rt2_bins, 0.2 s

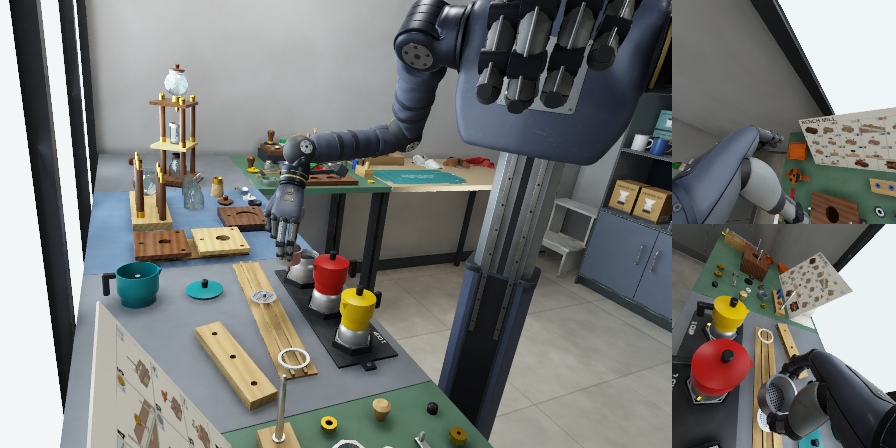R 210 -407 140, 0 0 -100, 92 39 0, 48, tips 15 15 124, 24 79 125, 6 78 125, -10 41 58, -22 41 52. L 630 39 536, 0 0 -100, -100 0 0, 96, tips 15 12 123, 21 -106 124, 4 -106 125, -13 -107 122, -28 -104 102. Base. Camera 949 86 538, -83 -43 -35, -50 86 11

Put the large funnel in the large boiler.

0 92 119 132 128 128 127 166 128 128 128 128 128 128 128 128 128 128 128 128 128 128 128 128 128 128 128 128 128 0 128 128 128 128 128 128 128 128 128 128 128 128 128 128 128 128 128 128
